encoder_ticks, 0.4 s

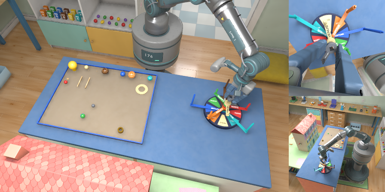R joints -44 48 69 -2 70 -106, 506 448 153, -6 -10 -99, -48 -87 12, 30. Torso joints 120. Base. Camera 1154 190 1009, -54 -14 -83, -22 97 -1
1547,2592,2829,2025,2845,837,30,120,0,0,2048

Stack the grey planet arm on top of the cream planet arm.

1548,2605,2839,2025,2821,838,20,120,0,0,2048
